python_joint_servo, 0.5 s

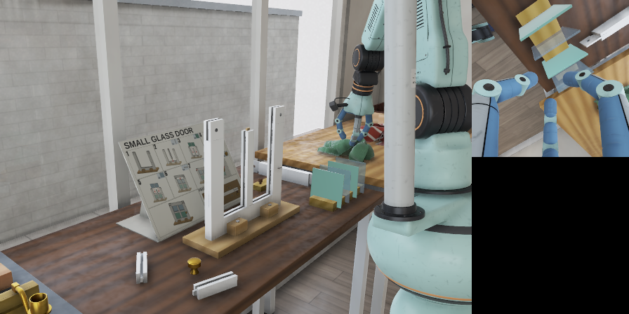R joints 24 1 140 8 19 14, 311 -145 224, 22 -10 -97, 68 -69 23, 38, tips 0 -27 146, 23 13 147, -23 14 147. Torso joints 286. Base. Camera -501 882 525, 78 -56 -28, -58 -81 1
arm.servo_j([0.423, 0.013, 2.446, 0.137, 0.329, 0.244])
arm.gripper.move(0.038)
arm.move_thumb(0.000, -0.027, 0.146)
arm.move_index(0.023, 0.013, 0.147)
arm.move_middle(-0.023, 0.014, 0.147)
torso.move(0.286)
base.move(0.000, 0.000, 0.000)

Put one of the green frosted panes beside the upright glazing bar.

arm.servo_j([0.278, 0.160, 2.338, 0.005, 0.426, 0.839])
arm.gripper.move(0.029)
arm.move_thumb(0.000, -0.024, 0.147)
arm.move_index(0.021, 0.012, 0.147)
arm.move_middle(-0.021, 0.012, 0.147)
